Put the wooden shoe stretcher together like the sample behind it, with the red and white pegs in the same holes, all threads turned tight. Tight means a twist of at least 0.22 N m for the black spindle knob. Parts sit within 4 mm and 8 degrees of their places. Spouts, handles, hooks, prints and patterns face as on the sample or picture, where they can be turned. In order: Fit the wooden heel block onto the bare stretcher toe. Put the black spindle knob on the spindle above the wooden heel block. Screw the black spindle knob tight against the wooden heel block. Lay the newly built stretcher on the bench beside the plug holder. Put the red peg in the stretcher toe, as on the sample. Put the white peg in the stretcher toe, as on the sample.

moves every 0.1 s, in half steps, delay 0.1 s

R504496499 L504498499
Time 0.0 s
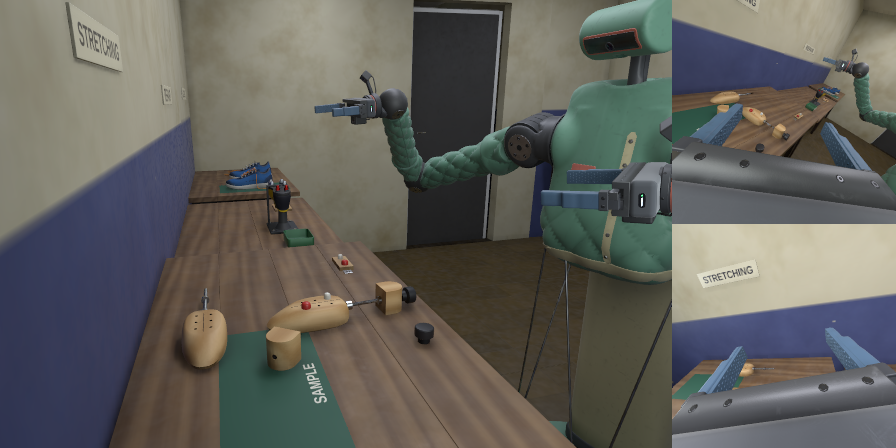C515 R489510573409507458458495591110e579576692 L580535419426509566565488575110e712615369

B502503494
B506510479
B512518461
B516523449
B517524446
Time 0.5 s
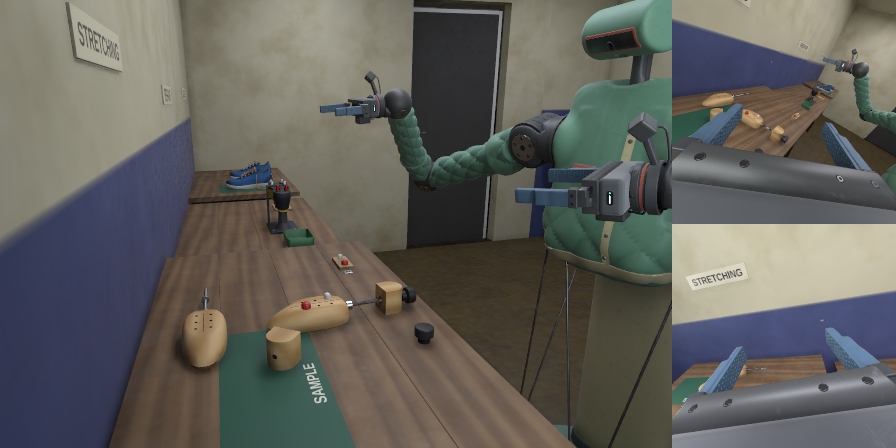C515 R493510584406507467467495594110e593575695 L568535422432509573572488568110e695615359

B516523449
B511517464
B505508483
hold
hold
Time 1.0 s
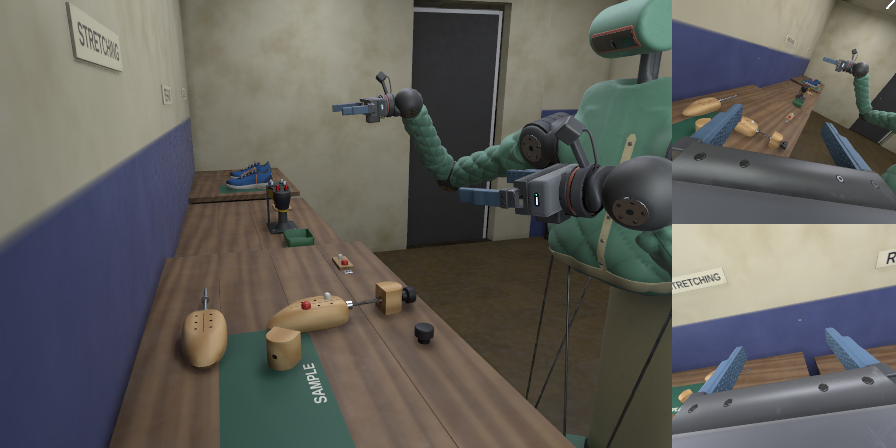C515 R499510595403507478477495597110e611576695 L556535427441509580579488560110e675615351

hold
hold
hold
hold
hold
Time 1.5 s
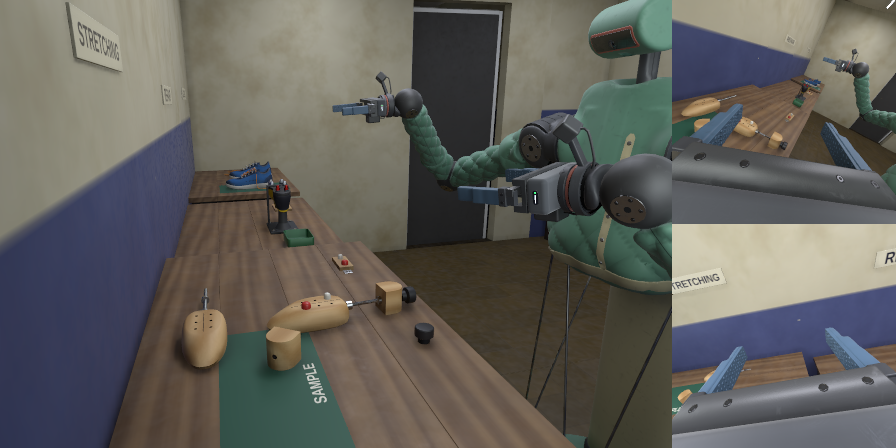C515 R499510596403507478477495597110e611576695 L556535427441509580579488560110e675615351

hold
hold
hold
R502498488498498500468 L498496498501498504500
R500498474492494499500 L492494501501494508500
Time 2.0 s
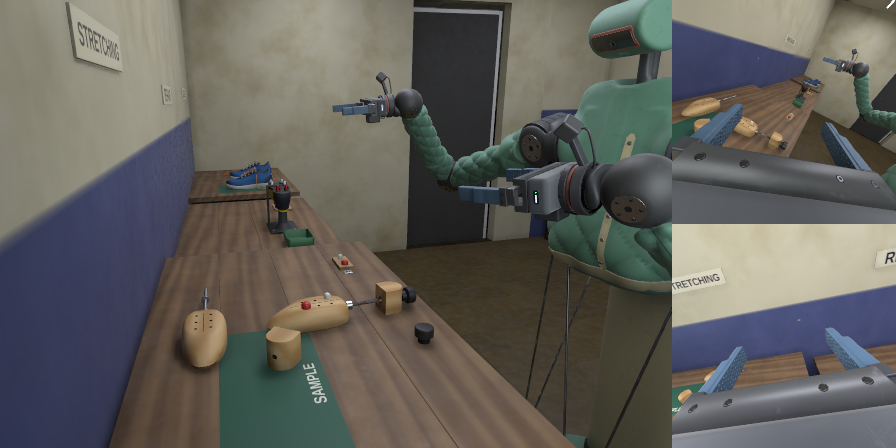C515 R499510595403507477477496597107e610576695 L556535427440508580579489560110e675615351

R499502450486488498500 L481492505502488514500
R495504428480484499500 L471490506503482520500
R495506408474480500500 L461486508504478526500
R494506402471476498500 L459484508504476528500
R496504406471476498500 L461484508504476528500
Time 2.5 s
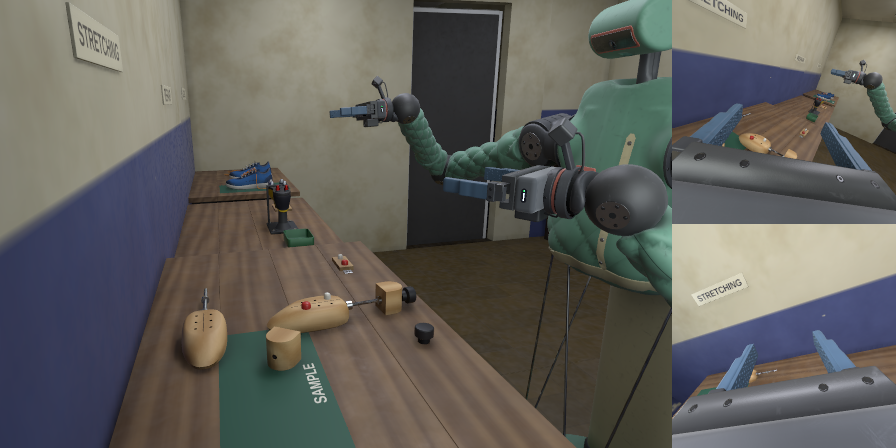C515 R497512576408502462462515591078e602567695 L546532429428494569569501572110e670622358

R498502415474480500500e460432502 L466484505504478526500
R499502425478482499500 L472486504503482522500
R499502441484484498500 L478490503502486516500
R502500455488488500500 L484492502502488514500
R502500459488490500500e468490487 L486492502502488512500
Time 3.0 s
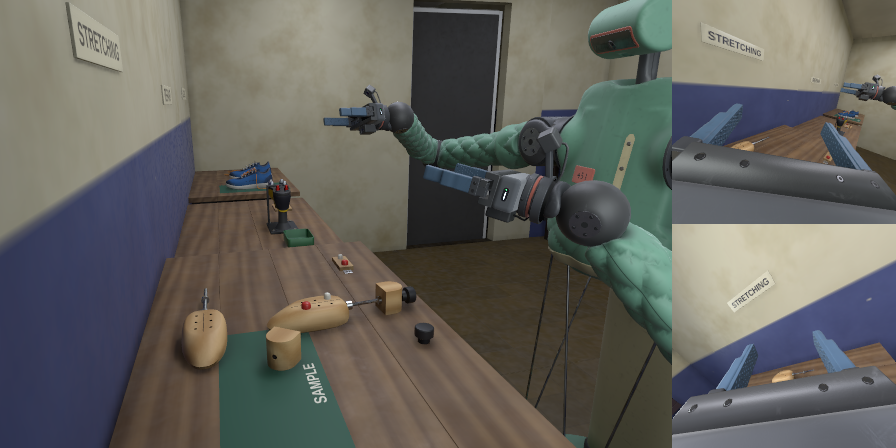C515 R495514558414495449450532581078e594554695 L539530431420479557556511582110e664631368

R500500462488490500500e462534475 L486492502502490512500
R500500458488490500500e454574462 L484492502502490512500
R497504442482486499500e439606440 L477492505503486518500
R497504424478480499500e430620421 L471488506503480522500
R495504408474478500500 L465486507504476526500
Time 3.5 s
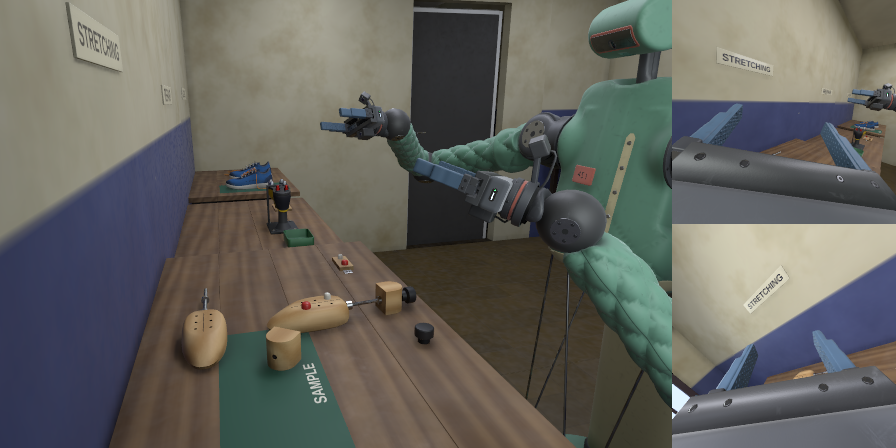C515 R494515544421487440441544568078e581573683 L532528432418467546543516589110e657640381

R495502400469476498500 L463480508502474530500
R499504395467474499500 L461482508503474532500
R499504395467474499500 L461482508505474532500
R497502397469476498500e454614367 L461486508504478526500
R495504398469474498500 L457494508501484518500
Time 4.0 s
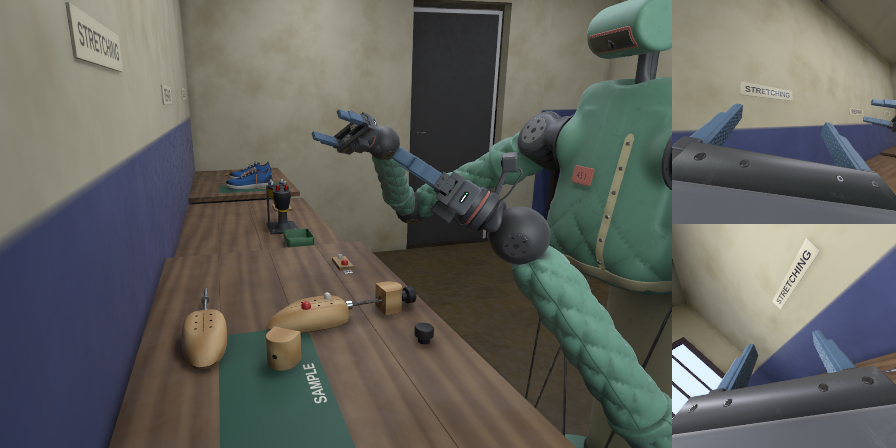C515 R491517517435470430430560539078e565604652 L521524435421444526517522596110e644651408

R495504398469474498500 L450510505495492507500
R496506402469476498500 L442526504489504494500
R496512408480478499500 L436536505485512482500
R496520416492480499500 L434542504482518474500
R494530430508484501500 L432546508481522470500e486398348
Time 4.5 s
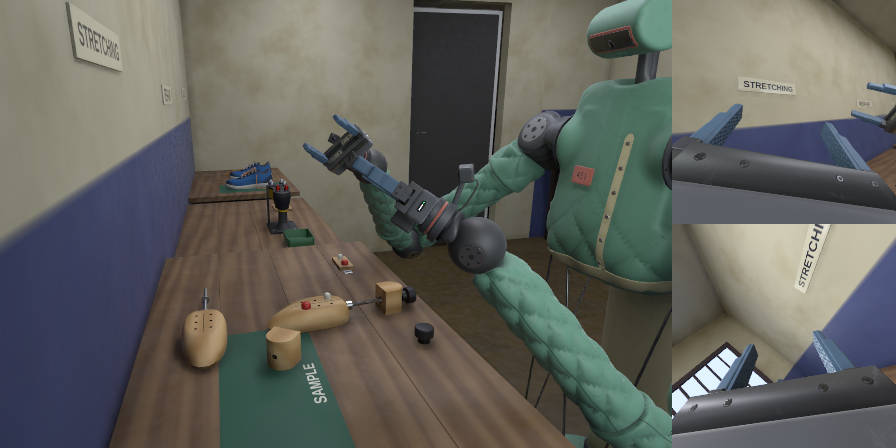C515 R489521492450456425426567510078e558620624 L504532437419453535523530593110e639641392

R493542440522488501500 L432548506481522470500e484380347
R492548447533490503500 L432548506481522470500e477368358
R491552451539490502500 L432550504481522468500e469360375
R487556453541490502500e439360553 L434552502479520469500e460370405
R489556455543490502500e442368533 L435552499479520469500
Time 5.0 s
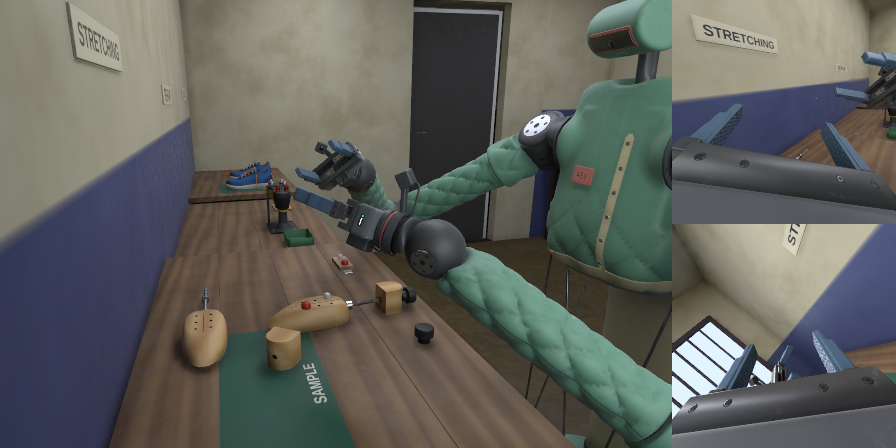C515 R486534476459478412424561520078e545594635 L485546438419482556548535580110e633610360

R490558457543490504500e448382516 L436550501481520468500
R490556457543490504500e450390501 L436546503481522468500
R490556457541492502500e450392489 L438548505481522470500
R492554457541492502500e448386479 L438548505481522470500
R494552456541490502500e451390471 L440546503481520470500
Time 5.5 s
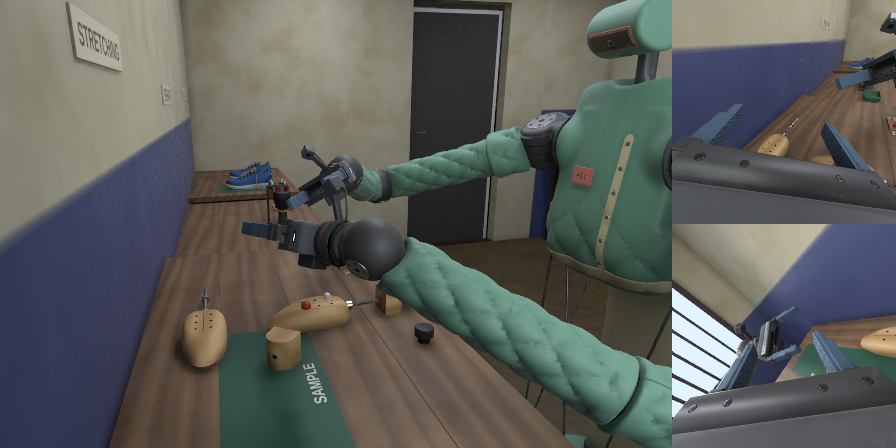C515 R483550464466510406420549534078e533568635 L467560439431514571571530563110e617596360

R494552456541490502500e454396460 L439546501480520471500
R494554456541490504500e456410450 L439546501480520471500
R492554459541490504500 L439548501481520470500
R492556457541490502500 L439550501481520470500
R492554457541490502500 L443550498480520471500
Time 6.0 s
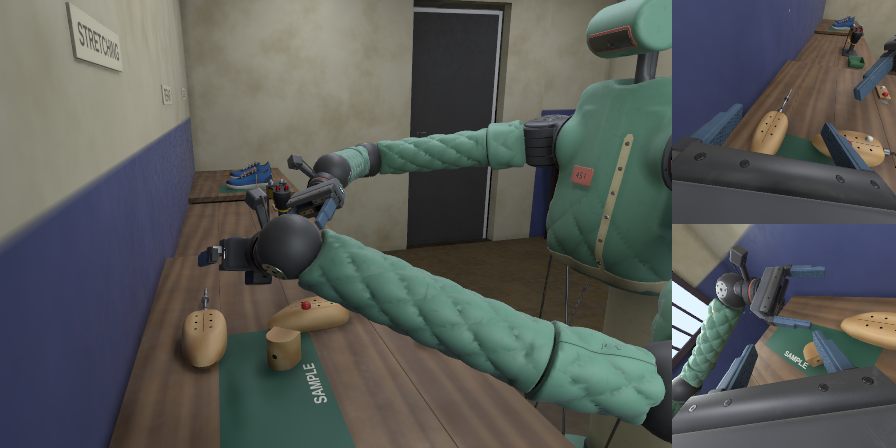C515 R479565453474542413415533541078e523546624 L450573439454542578589518543110e595582370

R492554457541492502500 L449552497480518471500
R492550459539492502500 L457552498482518472500
R494552458539490504500 L466548501484516476500
R492554463541490504500 L478538499487512484500
R493554465541492502500 L488522498490506489500
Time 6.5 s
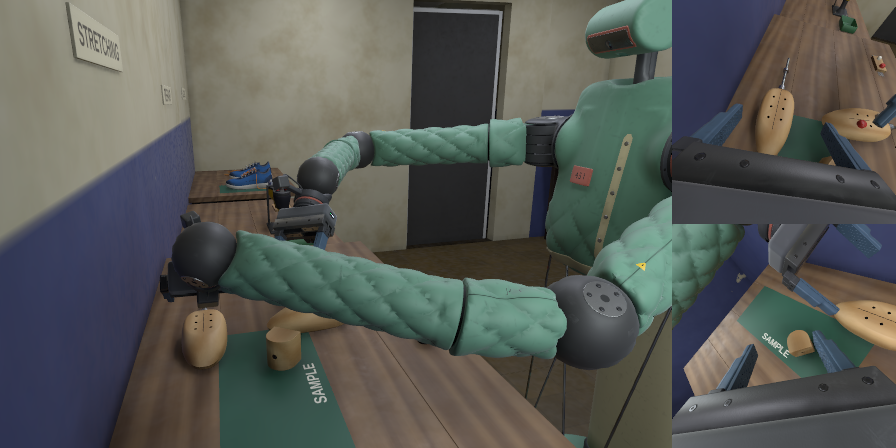C515 R476580442480570431411515542078e516537603 L438587439478561576596502527110e577568386

R495558468539492502500 L495510497
R496556474537492503500e485486409
R497548480531494504500 Le481496525
R496532486523496503500e492498434 L504496499500500500500
R497514494514496502500e496510456 Le484492527
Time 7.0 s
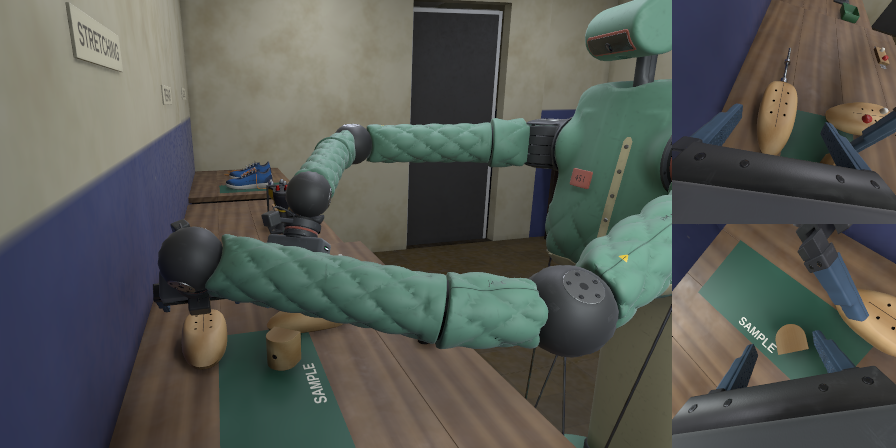C515 R474594436482587453408502539078e512531585 L437588439480563575597500526110e575567388

R502510500
hold
L502496502
hold
hold
hold
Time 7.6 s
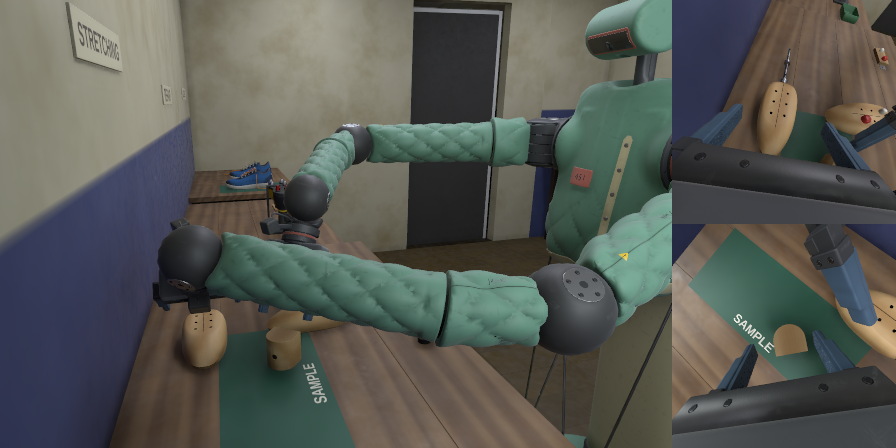C515 R474595435482588456407500538078e512532583 L438589439480563575597500526110e575567388

hold
R504494501 L504494501
L506492501
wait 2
L502498502
R502498500
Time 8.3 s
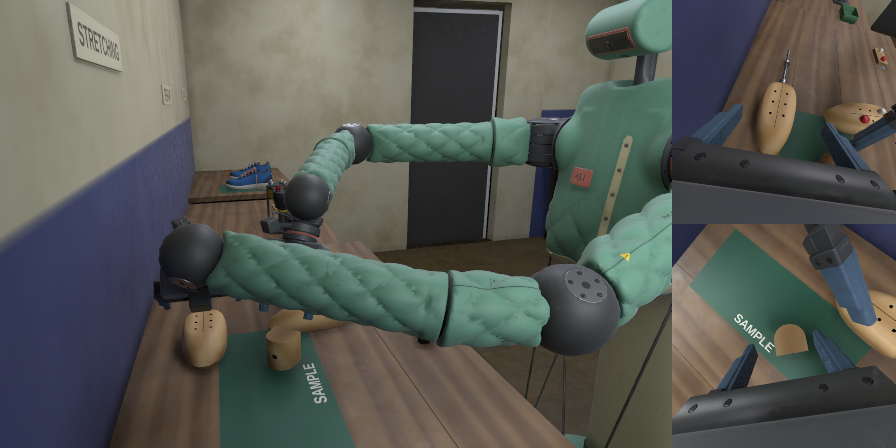C515 R474595436482588456408500538078e512532583 L438588439480563575597500526110e576567388

R500504500
R500510502500502500500
R499524504
R497538505
R496548503
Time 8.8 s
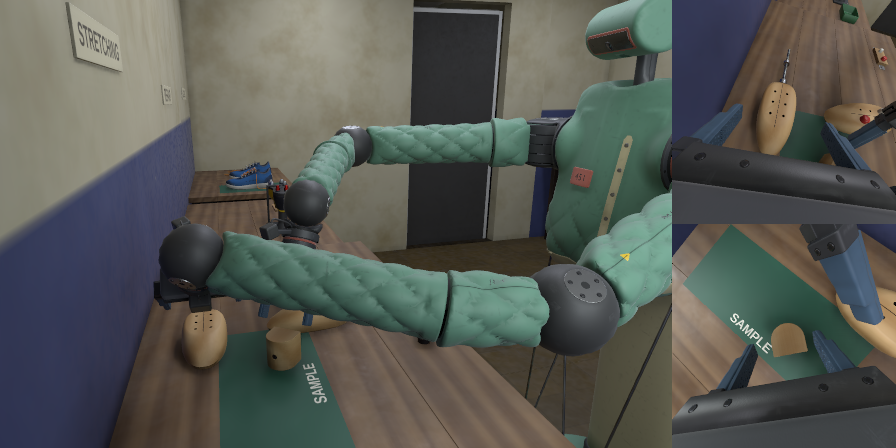C515 R473601436482588456408500539078e512535583 L438588439480563575597500526110e575568388

R498548502500502502500
R500538502
R504528501500500500460e499518480
R504514499500500500460e499512480
R502504500500500500460e499514482
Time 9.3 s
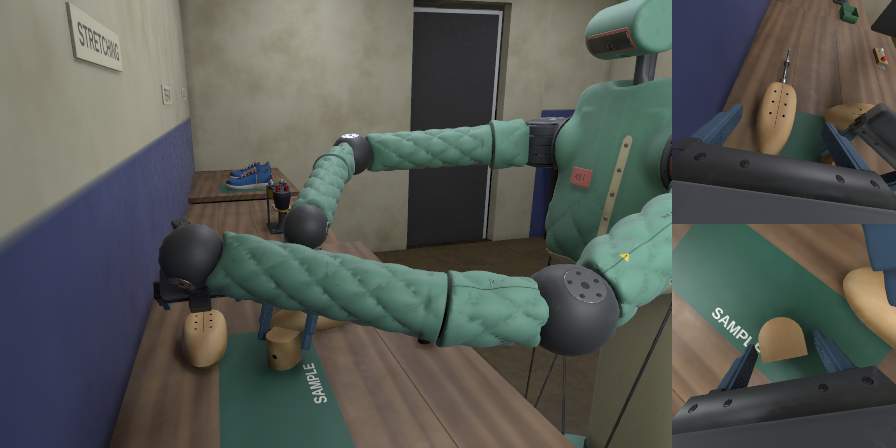C515 R473610436481588456408500539061e512539582 L438588439480563575597500526110e576567388

R502498500500500500460e500516484
R502498500500500500490e500514484
R502498500500500500490e500512484
R502498502500500500490e500514488
hold
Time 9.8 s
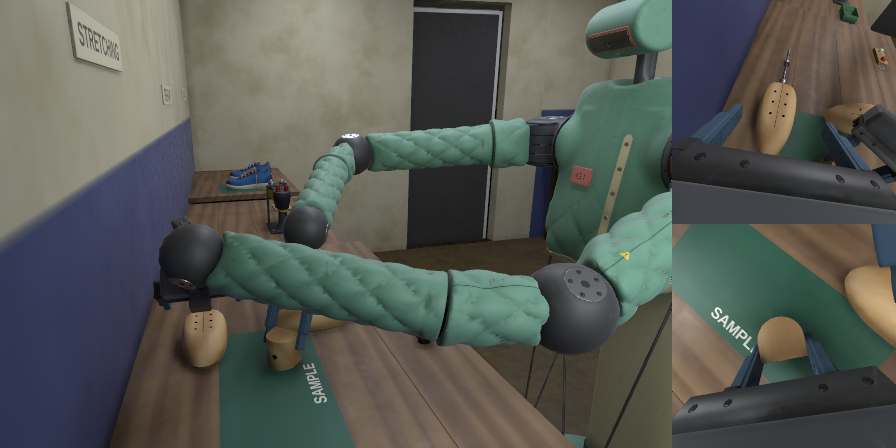C515 R473610436481588456408500539054e512539582 L438589439480563575597500526110e576567388

hold
hold
R504488501 L499500510
R507476505 L494506525
R514452512 L487518548
R522436523 L481526563
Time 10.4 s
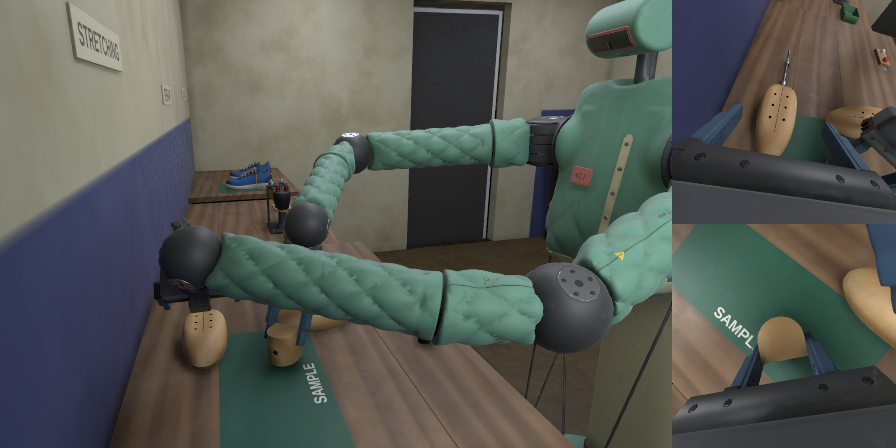C515 R474606437481588456408500539054e512537584 L436591444480563575597500526110e574568391

R529428530 L478530572
R533434534 L479528564
R528450524e500484516 L487520546
R516472514e500494500 L495508523
R508486503e499502490 L499500506
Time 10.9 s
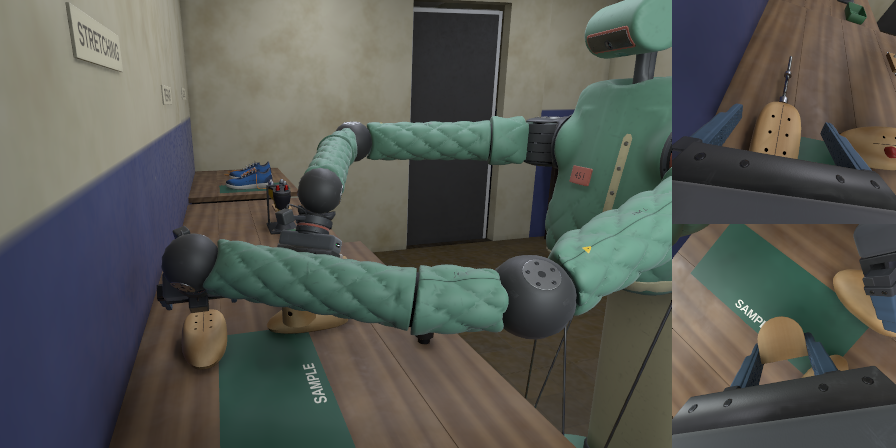C515 R480592444481588456408500539054e513530592 L431598458480563575597500526110e569569402

hold
hold
hold
R504496501 L504502499
L504512499
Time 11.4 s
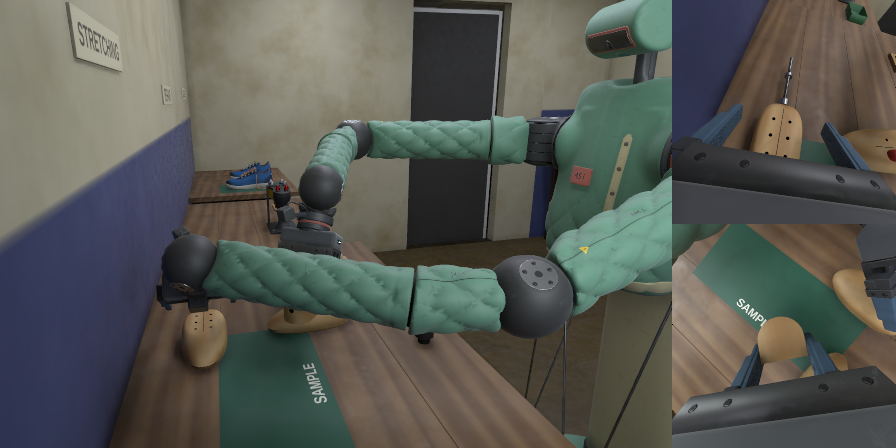C515 R480592444482588456408500539054e513529592 L431598458480563575597500526110e569569402

L504528499500502500500
L504538497
L504546499
L506548497
L506538499
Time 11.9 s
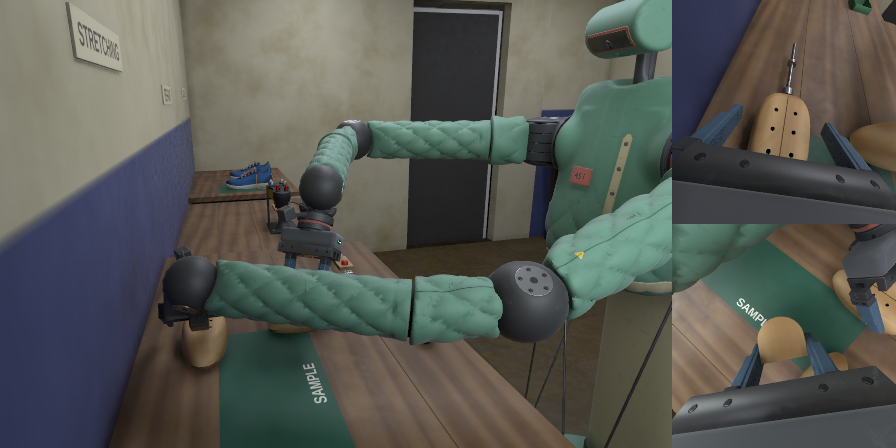C515 R480592444482588456408500539054e513529592 L431610458481563575597500525110e569574405

L504526497500500502460
L504512499500500502460
L504504499498500500460
hold
hold
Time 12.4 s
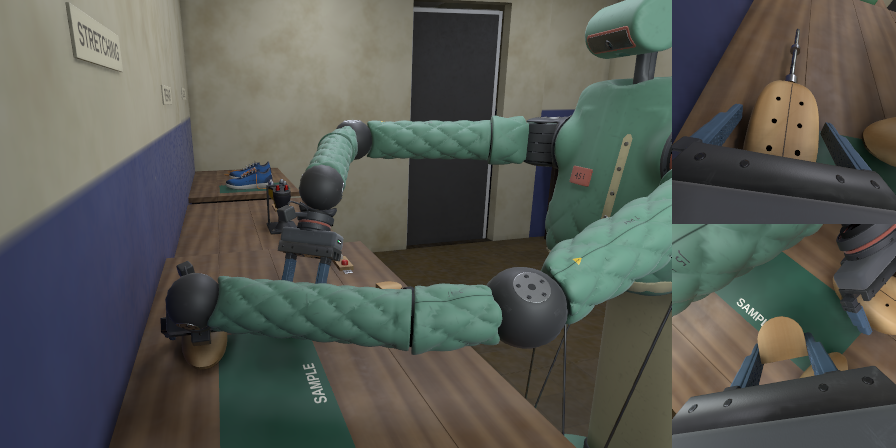C515 R480592444482588456408500539054e513529592 L431614458481564575597500525100e569575406

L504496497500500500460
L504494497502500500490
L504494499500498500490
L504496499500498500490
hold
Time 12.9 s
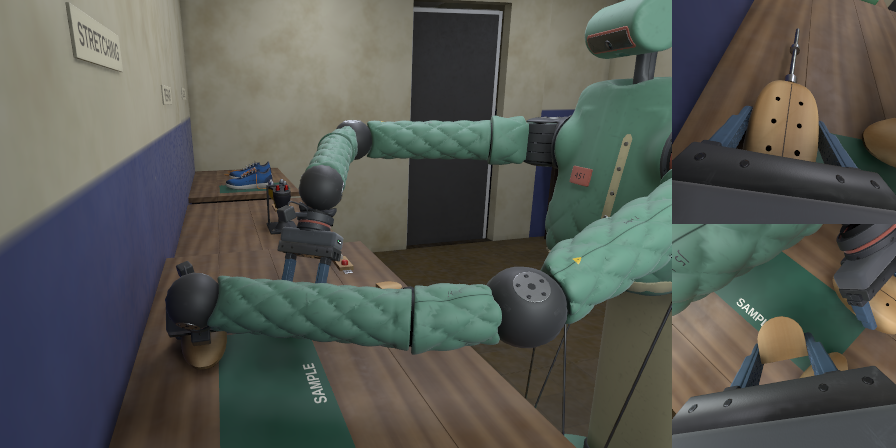C515 R480592444482588456408500539054e513529592 L431614458480564575597500525085e569575405

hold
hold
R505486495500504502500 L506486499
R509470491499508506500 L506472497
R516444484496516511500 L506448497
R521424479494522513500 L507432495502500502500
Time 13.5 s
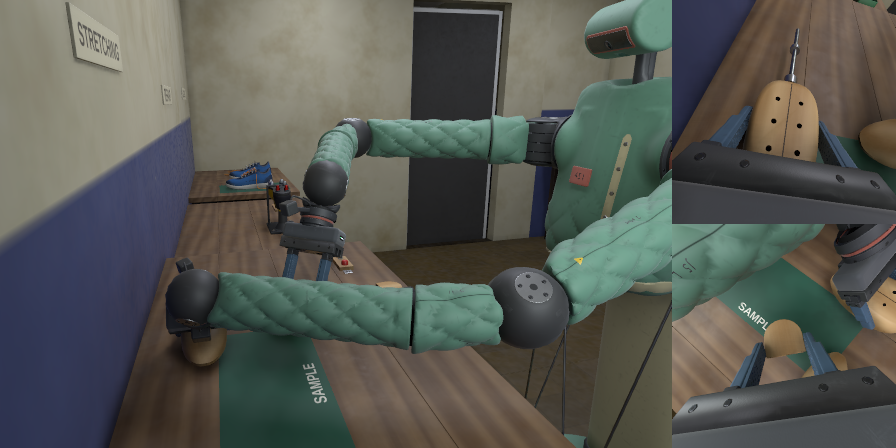C515 R481587443475587456411497545044e513526592 L431610458481564575597500525085e569574404

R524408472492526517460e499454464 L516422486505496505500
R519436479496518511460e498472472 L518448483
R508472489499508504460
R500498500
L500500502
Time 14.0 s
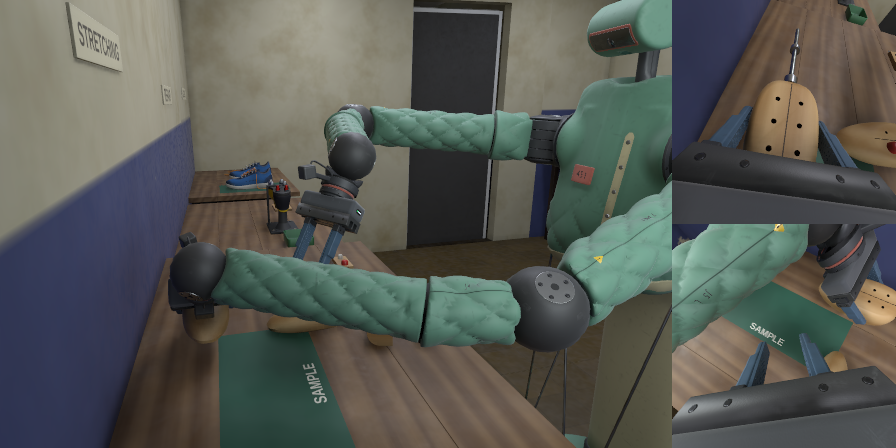C515 R485574439463583457418492556044e513519588 L433600456478561576596501527085e572572398

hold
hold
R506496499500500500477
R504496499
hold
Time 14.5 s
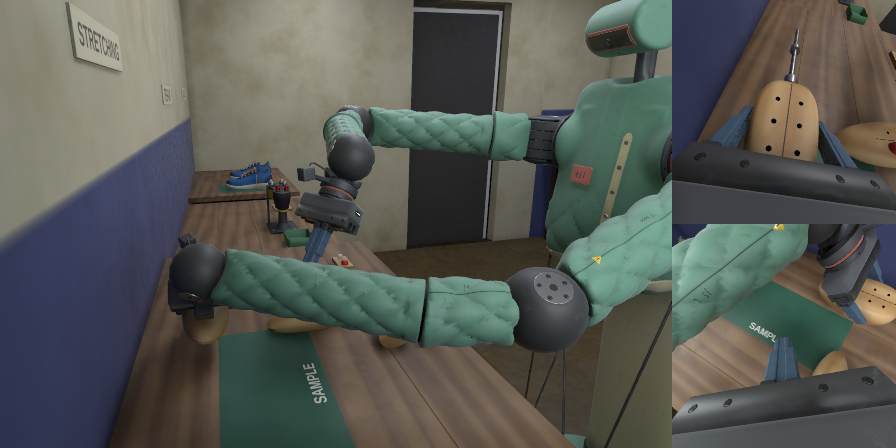C515 R485574439463583457418493556000e513519588 L433600456478562576596501527085e572572398

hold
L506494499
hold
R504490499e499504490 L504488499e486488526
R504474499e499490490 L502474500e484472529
